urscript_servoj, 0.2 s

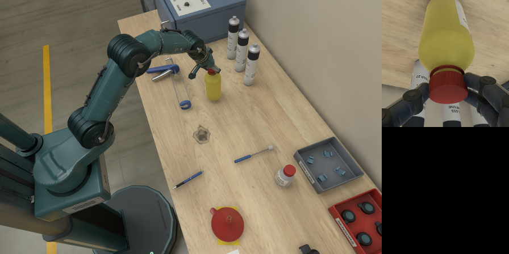R joints -26 3 45 76 5 31 -100, 653 272 1071, 41 22 -88, -48 88 0, 28, tips 0 -20 121, 10 23 122, -10 23 123. Torso joints 802. Camera 390 -387 1784, 10 51 -85, 94 -33 -8
servoj([-0.4519, 0.0513, 0.7897, 1.3223, 0.0941, 0.5441, -1.7428])
rq_move(187)
set_thumb([0.000, -0.020, 0.121])
set_index([0.010, 0.023, 0.122])
set_middle([-0.010, 0.023, 0.123])
set_torso([0.802])

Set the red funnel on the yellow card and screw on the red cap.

servoj([-0.4521, 0.0514, 0.7858, 1.3244, 0.0944, 0.5462, -1.7426])
rq_move(222)
set_thumb([0.000, 0.012, 0.103])
set_index([0.010, -0.006, 0.111])
set_middle([-0.010, -0.005, 0.111])
